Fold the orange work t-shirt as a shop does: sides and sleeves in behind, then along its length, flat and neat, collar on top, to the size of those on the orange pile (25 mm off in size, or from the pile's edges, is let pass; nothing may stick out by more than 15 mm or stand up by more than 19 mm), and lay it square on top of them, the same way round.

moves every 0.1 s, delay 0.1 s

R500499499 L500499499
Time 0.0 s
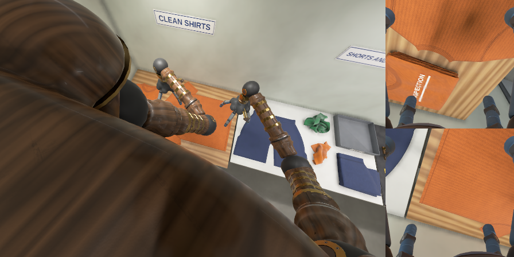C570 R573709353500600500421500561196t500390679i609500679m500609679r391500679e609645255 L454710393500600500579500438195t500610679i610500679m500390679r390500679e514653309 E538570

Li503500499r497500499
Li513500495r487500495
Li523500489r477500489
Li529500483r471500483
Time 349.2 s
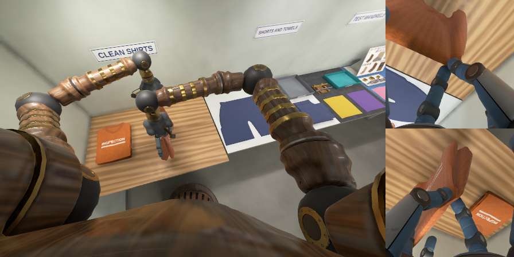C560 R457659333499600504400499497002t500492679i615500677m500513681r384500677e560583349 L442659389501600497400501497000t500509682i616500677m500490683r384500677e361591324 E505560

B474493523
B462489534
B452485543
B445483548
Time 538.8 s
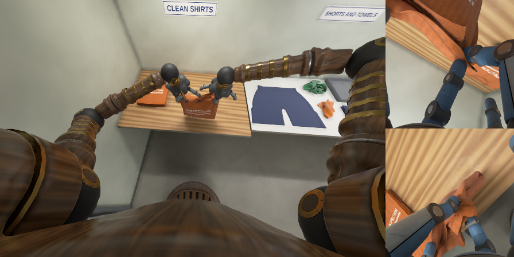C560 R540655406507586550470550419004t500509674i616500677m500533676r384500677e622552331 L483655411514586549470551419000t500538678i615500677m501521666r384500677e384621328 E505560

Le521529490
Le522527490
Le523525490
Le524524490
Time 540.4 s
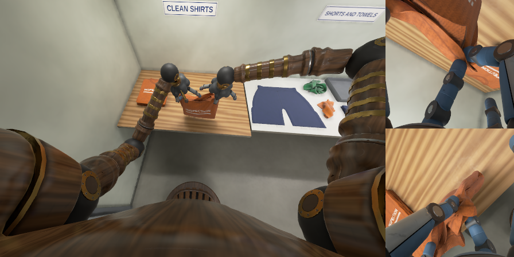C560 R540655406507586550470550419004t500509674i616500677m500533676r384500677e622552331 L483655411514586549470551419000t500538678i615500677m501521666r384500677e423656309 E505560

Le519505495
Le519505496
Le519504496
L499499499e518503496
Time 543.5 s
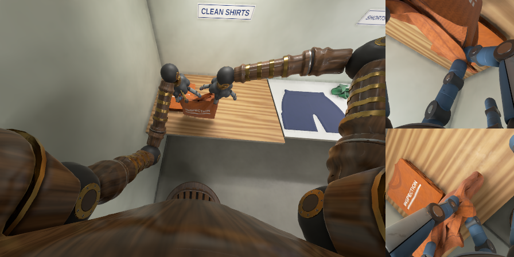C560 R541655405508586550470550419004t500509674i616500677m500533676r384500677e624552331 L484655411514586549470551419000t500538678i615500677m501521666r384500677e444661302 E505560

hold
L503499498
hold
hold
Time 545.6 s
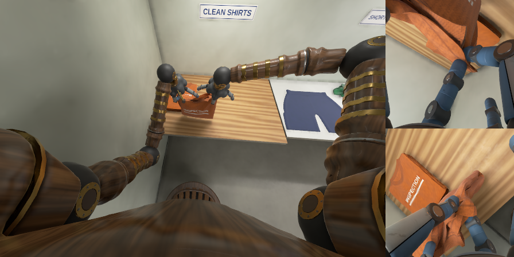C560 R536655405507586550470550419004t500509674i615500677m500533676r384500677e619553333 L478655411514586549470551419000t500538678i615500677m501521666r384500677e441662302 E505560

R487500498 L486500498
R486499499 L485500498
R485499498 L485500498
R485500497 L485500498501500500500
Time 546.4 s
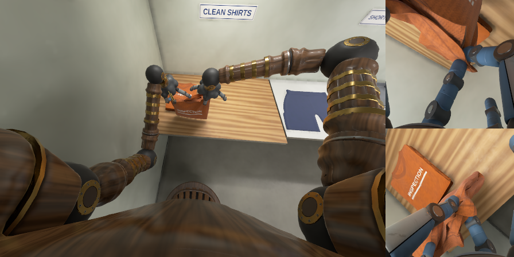C560 R523656405507586550470550419004t500509674i615500677m500533676r384500677e610556339 L466656410514586550470552420000t500538678i615500677m501521666r384500677e437664298 E505560

R484500498501500500500 L484501497501500500500
R490500498 L490500497
hold
hold
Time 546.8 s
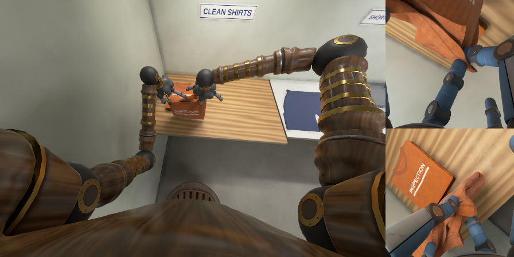C560 R518656404508586551470551419004t500509674i615500677m500533676r384500677e605556341 L460656410514585550470552420000t500538678i615500677m501521666r384500677e436664296 E505560

hold
hold
R492500498 L492500499
R485501497 L485501498
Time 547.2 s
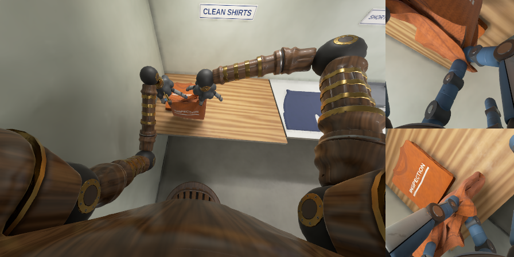C560 R517656405507586551469551419004t500509674i616500677m500533676r384500677e605556341 L460656410514585550470552420000t500538678i615500677m501521666r384500677e436664297 E505560

R482501497 L482502497501500500500
R483501497501500499500 L482502497
R483502497 L484501497501500500500
R484502497501500500500 L485501497
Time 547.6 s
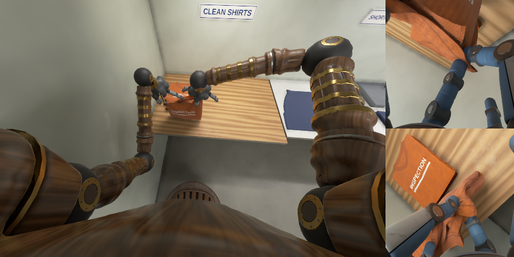C560 R510657404508585552470551420004t500509674i615500677m500533676r384500677e599558344 L452657409514585551470553421000t500538678i615500677m501521666r384500677e434665294 E505560

R486501497 L486502497501500500500
R487501497501500500500 L486502497
R487502497 L487501497
R487502497501500500500 L488501497501500500500
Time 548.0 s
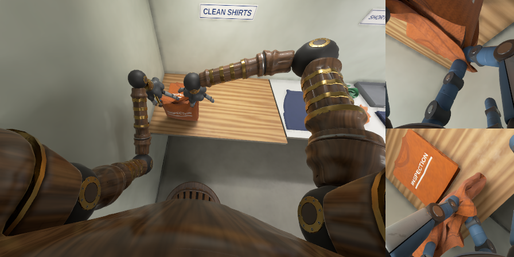C560 R503658403508585553470552420004t500509674i615500677m500533676r384500677e593560346 L446658409514584552470554421000t500538678i615500677m501521666r384500677e433666292 E505560

R489501498e488503504 L489501497
R490501497e488501503 L490501497
R492501497501500500500 L491501497
R493501497 L492502498
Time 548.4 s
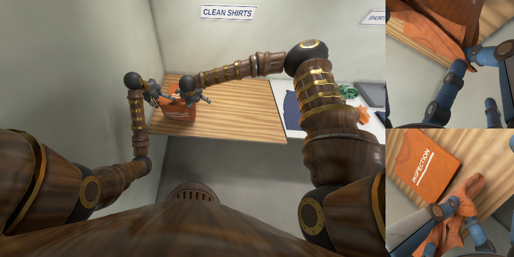C560 R498660403508584553470553421004t500509674i615500677m500533676r384500677e588561347 L441660408515584553470554422000t500538678i615500677m501521666r384500677e432667290 E505560

R494500498 L494500498501500500500
R495500498 L496500498
L498499498
hold
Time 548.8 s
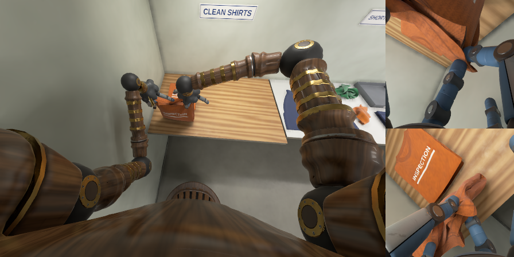C560 R496660402508584554470554421004t500509674i615500677m500533676r384500677e585562348 L438660408515583553470555422000t500538678i615500677m501521666r384500677e432667289 E505560

hold
hold
hold
hold
L501498499
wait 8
B504500500
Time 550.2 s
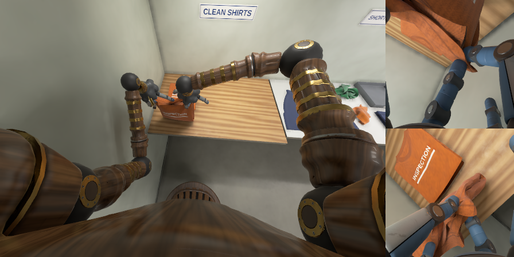C560 R496660402508584554470553421004t500509674i615500677m500533676r384500677e585562348 L438660408515583553470555422000t500538678i615500677m501521666r384500677e431667289 E505560

B512500500
B522500500
B530500500
B535499500
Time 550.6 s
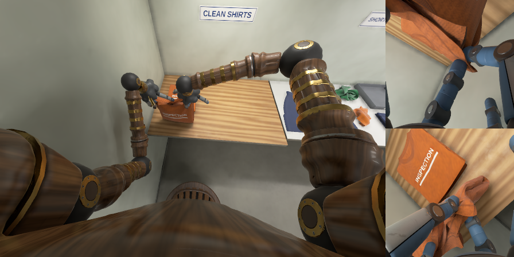C560 R496660404508584554470554421004t500509674i615500677m500533676r384500677e585563349 L438660409515583553470555422000t500538678i615500677m501521666r384500677e431667290 E505560

B538499500
B538499501
B536500501
B531500500
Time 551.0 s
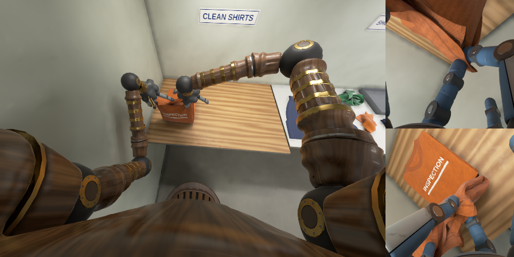C560 R496661402508584553470553421004t500509674i615500677m500533676r384500677e585562345 L438660408515584553470555422000t500538678i615500677m501521666r384500677e431667287 E505560

B524500500
B515499500
B506500500
hold
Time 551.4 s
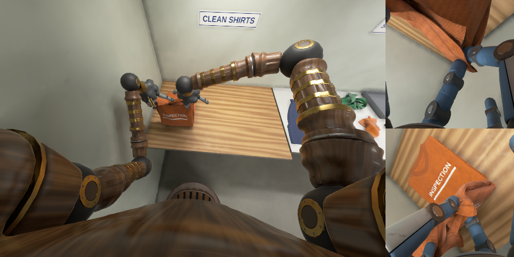C560 R496661401508584553470553421004t500509674i615500677m500533676r384500677e585562346 L438660407515584553470555422000t500538678i615500677m501521666r384500677e431667287 E505560

hold
hold
hold
hold
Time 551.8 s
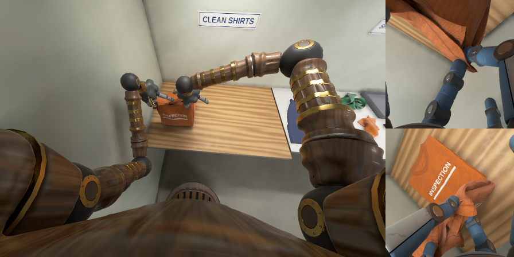C560 R496660403508584554470554421004t500509674i615500677m500533676r384500677e585562349 L438660408515583553470555422000t500538678i615500677m501521666r384500677e432667290 E505560

hold
L501498498
hold
hold
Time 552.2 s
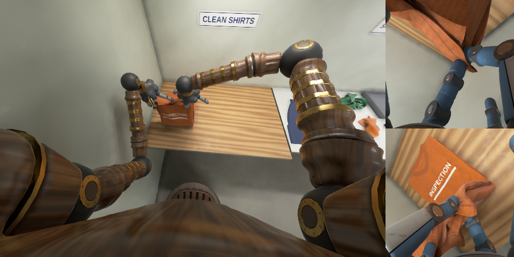C560 R496660402508584554470553421004t500509674i615500677m500533676r384500677e585562348 L438660408515583553470555422000t500538678i615500677m501521666r384500677e431667289 E505560

hold
hold
hold
hold
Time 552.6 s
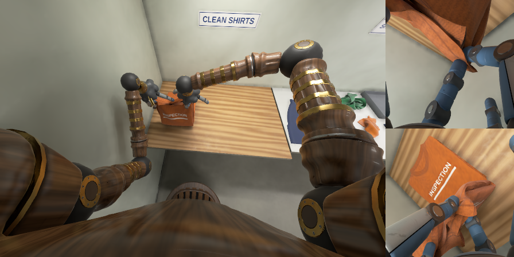C560 R496660402508584554470554421004t500509674i615500677m500533676r384500677e585562348 L438660408515583553470555422000t500538678i615500677m501521666r384500677e431667289 E505560

hold
hold
R501500500 L501500500
R502501503 L501502503
R502502504 L501502505
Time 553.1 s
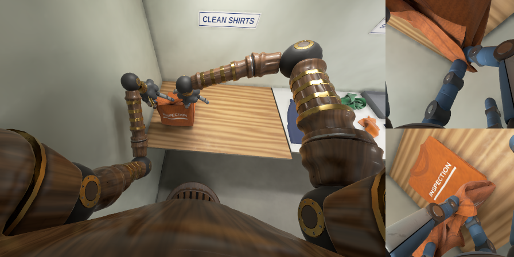C560 R496661403508584554470554421004t500509674i615500677m500533676r384500677e585562348 L438660408515583553470555422000t500538678i615500677m501521666r384500677e431667289 E505560

R501502505499500501500 L501502505499500500500
R501503506 L502503505
R502503506 L502504506499500500500
R502504506499500500500 L501504507
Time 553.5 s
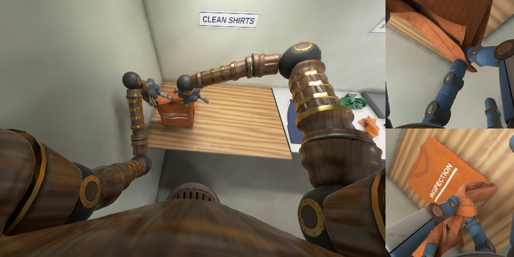C560 R496662406508585553470552420004t500509674i615500677m500533676r384500677e585564348 L439662411515584552470554421000t500538678i615500677m501521666r384500677e431666291 E505560

R502504508 L501503508
R501505509499500501500 L502504509499500501500
R501505509 L502505509
R502506510499500500500 L502506510499500500500
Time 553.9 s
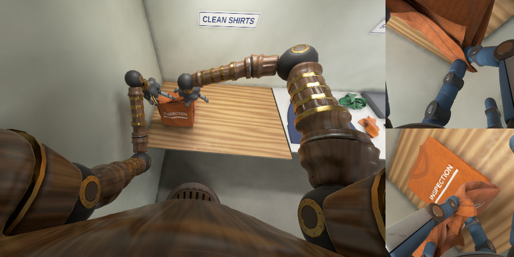C560 R496665410508586551469551420004t500509674i615500677m500533676r384500677e585565348 L439665416514585551470552420000t500538678i615500677m501521666r384500677e431665294 E505560

R502507510499500500500 L502506510499500500500
R502507510499500501500 L501507510499500500500
R502507510498499501500 L501508510499500500500
R502508511 L502508511499500501500
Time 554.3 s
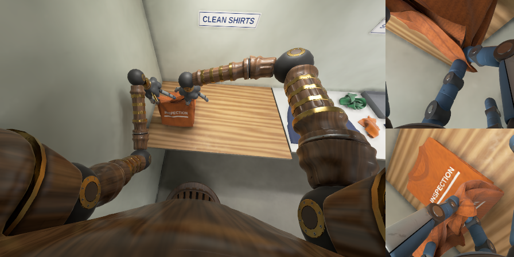C560 R497669415507587549469549418004t500509674i615500677m500533676r384500677e584568348 L439669420514586549470551419000t500538678i615500677m501521666r384500677e431664297 E505560

R502509511499500500500e493506501 L502508511498500501500
R502510510499500501500e493507501 L502509510
R502509510498500501500 L502509510499499500500
R502510510 L502509510499499500500
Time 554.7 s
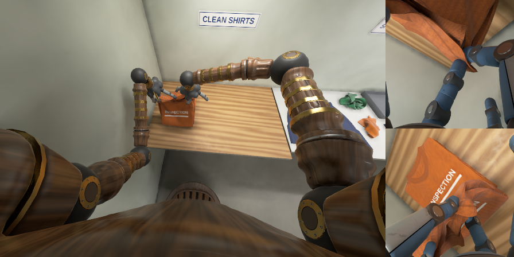C560 R497674420507588547469547417004t500509674i615500677m500533676r384500677e582571348 L440673426514588546470548418000t500538678i615500677m501521666r384500677e430662301 E505560

R502509510499500500500 L502509510498500501500
R502510509498500500500 L502510510
R502510509498500501500 L502510509499500501500
R502510509 L502510509498500500500
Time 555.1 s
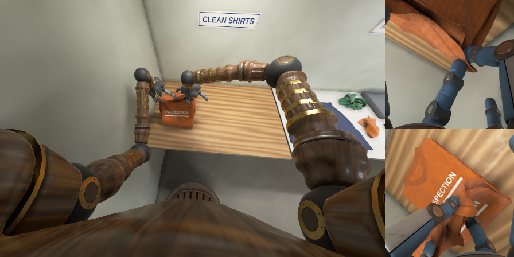C560 R498679425506590544469544416004t500509674i615500677m500533676r384500677e579574349 L440679431513589544469546416000t500538678i615500677m501521666r384500677e430660304 E505560

R502510509499500501500 L502509509498500500500
R502510508498500501500 L501509508
R502509508 L501509507499500501500
R502508507499499500500 L501509507498500501500
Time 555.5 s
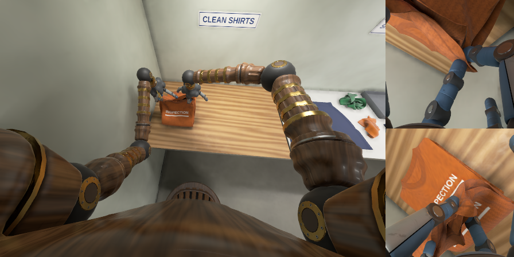C560 R498684429505591542469541414004t500510674i615500677m500533676r384500677e577579348 L441684435513590541469543415000t500538678i615500677m501521666r384500677e430658307 E505560

R502508506498499500500 L502508507
R501508506498500501500 L502508506499499500500
R501507506 L502507505
R501506505 L501506505499500501500
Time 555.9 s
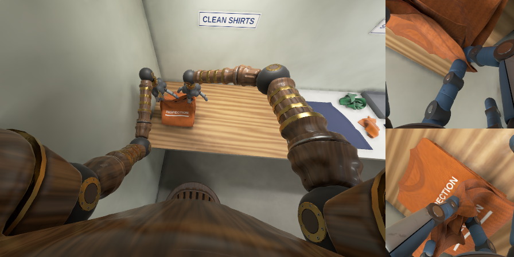C560 R499688433505592539469539413004t500510674i615500677m500533676r384500677e574582348 L441688438512591539470541414000t500538678i615500677m501522666r384500677e431656311 E505560

R502506504499500500500 L501505505
R502506503e489505501 L502505504499500500500
R502505503499500501500t500514490 L502505503499500500500
R501503503 L501503502
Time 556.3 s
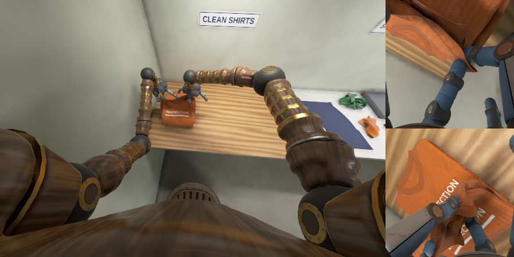C560 R499691435505592538469538413004t500510674i615500677m500533676r384500677e571584348 L441691441511592537469539413000t500538678i615500677m501522666r384500677e431654313 E505560

R501502502 L501501502
R501501500500500500500
R501499499 L501499499
hold
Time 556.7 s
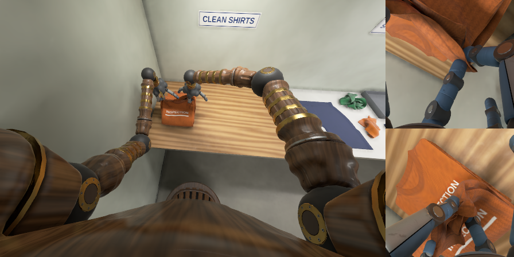C560 R499692436504593537469537412004t500510674i615500677m500533676r384500677e570585348 L441692442511592537469539413000t500538678i615500677m501522666r384500677e431654314 E505560

L501499499499500500500
hold
hold
L501499498
hold
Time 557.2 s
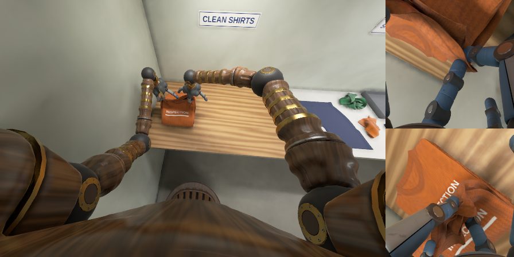C560 R499692436504593537469537412004t500510674i615500677m500533676r384500677e570585348 L441692442511593536469538413000t500538678i615500677m501522666r384500677e431653315 E505560

R502498498
hold
hold
R501499498
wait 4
B504500500
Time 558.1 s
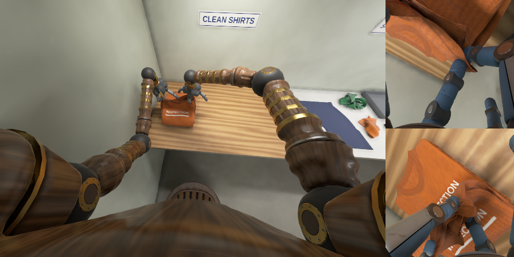C560 R499692436504593537469537412004t500510674i615500677m500533676r384500677e570585348 L441692442511592536469538413000t500538678i615500677m501522666r384500677e431653315 E505560

B512500500
B520500500
B526499500
B527499500
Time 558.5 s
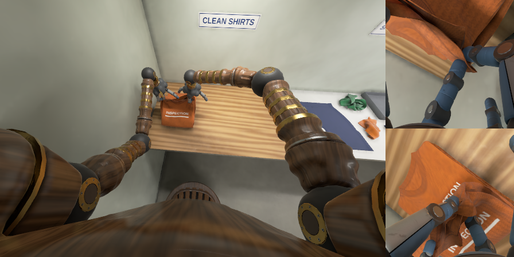C560 R499691437504593538469537413004t500510674i615500677m500533676r384500677e570585350 L442691443511592537469538413000t500538678i615500677m501522666r384500677e431653317 E505560

B522500500
R501497496500500500500 B513500500
R500494494
hold
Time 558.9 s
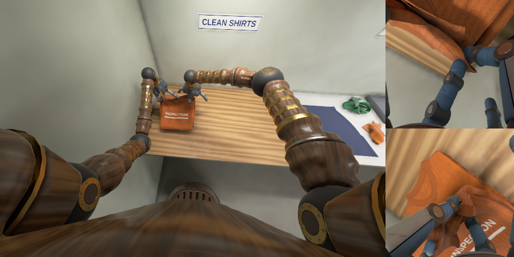C561 R499693435504593537469536412004t500509674i615500677m500533676r384500677e570584345 L441693440511593536469537412000t500538678i615500677m501522666r384500677e430653312 E505560

hold
hold
hold
hold
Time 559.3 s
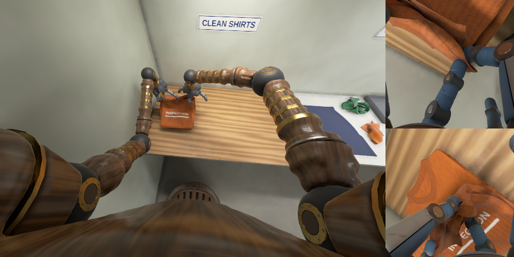C560 R499691437504593537469537412004t500509674i615500677m500533676r384500677e570585349 L441691442511592537469538413000t500538678i615500677m501522666r384500677e431654316 E505560

hold
hold
hold
hold
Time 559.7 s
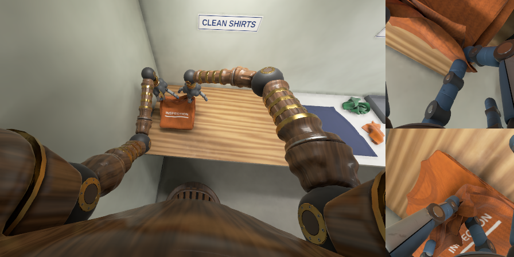C560 R499692436504593537469536412004t500509674i615500677m500533676r384500677e570585347 L441692441511593536469538413000t500538678i615500677m501522666r384500677e431653314 E505560

hold
hold
hold
hold
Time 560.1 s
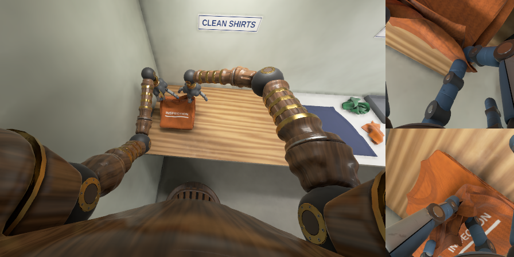C560 R499692436504593537469537412004t500509674i615500677m500533676r384500677e570585348 L441692442511592536469538413000t500538678i615500677m501522666r384500677e431653315 E505560

hold
hold
R502499497 L501499497 B501500500
R502499496 L502499496 B503500501
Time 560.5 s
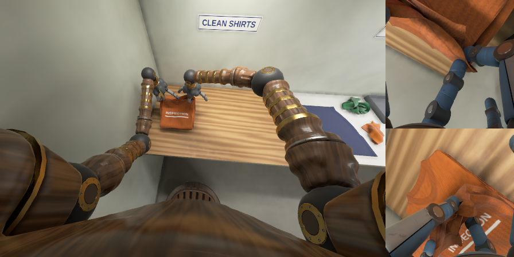C560 R499692436504593537469537412004t500509674i615500677m500533676r384500677e570585348 L441692442511592536469538413000t500538678i615500677m501522666r384500677e431653315 E505560

R502499495 L502499496 B504500501
R502499493 L503499495 B506500501
R503499491500501500500 L503499493500501500500 B507500502
R504499490 L504498491 B509500503
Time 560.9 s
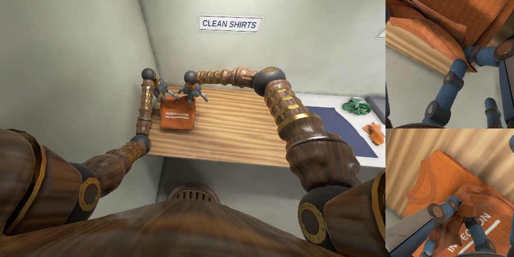C560 R500692434505593537469537412004t500509674i615500677m500533676r384500677e572584348 L442692440511592536469538413000t500538678i615500677m501522666r384500677e431654313 E505560

R504499489 L504498490 B510500503
R504499488 L504499489 B511499503
R504499486 L504499488500501500500 B512499503
R505499485500501500500 L505499487 B513500503
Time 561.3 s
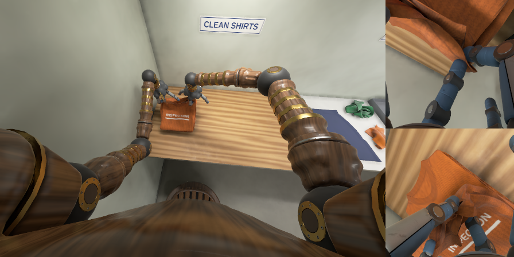C560 R501692430505593537468537413004t500509674i615500677m500533676r384500677e575584347 L443692436512592536469538413000t500538678i615500677m501522666r384500677e432656310 E505560

R506499485 L505499486500501500500 B514500504
R504500484499501500500e506498499 L505499486 B515500504
R504499483 L505499485500501500500 B516500504
R505499483500501500500 L505500485 B516500504
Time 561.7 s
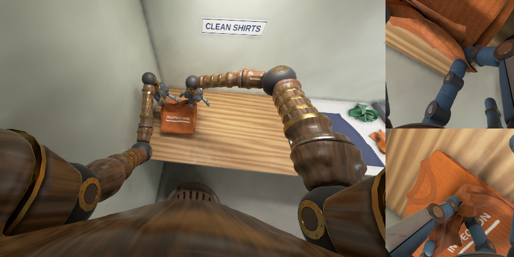C560 R503692423505593537467537413004t500509674i615500677m500533676r384500677e580583346 L445692430512592536467538414000t500538678i615500677m501522666r384500677e432659305 E505560

R505499483 L505499485500501500500 B516499505
R505499483500501500500 L506499484 B516499505
R506499482 L505498484500501500500 B516499504
R505499483499501500500 L505499485 B516500504
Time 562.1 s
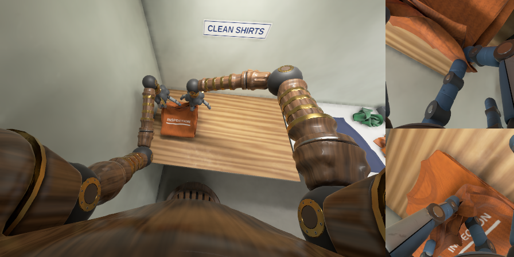C560 R505692416506593537466537414004t500509674i615500677m500533676r384500677e584582345 L447692424513592536466538414000t500538678i615500677m501522666r384500677e433662300 E505560

R504499484 L504499485499501500500 B516500504
R504499484500501500500e505498499 L504499486 B515500504
R504499484 L504499487500501500500 B515500504
R503498485500501500500 L504499487 B514500504
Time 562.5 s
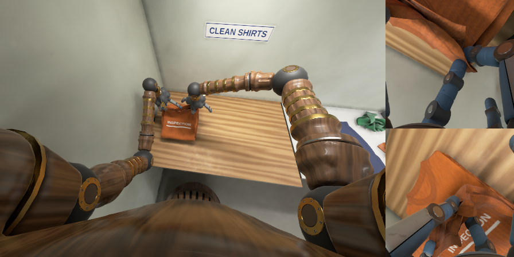C560 R506692409506593537465537414004t500509674i615500677m500533676r384500677e588581344 L449692418513593535465538414000t500538678i615500677m501522666r384500677e434665295 E505560

R503499486 L503499487500501500500 B513499504
R504500487 L503499488 B511499503
R504500488499501500500 L503498490 B510500503
R503499489 L503499491 B509500502
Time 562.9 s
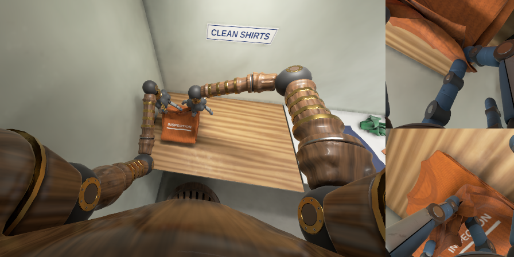C560 R508692404507593537464537414004t500509674i615500677m500533676r384500677e591581344 L450692413514592535464538415000t500538678i615500677m501522666r384500677e434666291 E505560

R501499491 L502500492500501500500 B508500502
R501499493 L502500493 B506500502
R501499494 L502499495 B505500502
R501499496 L501498496 B503500501
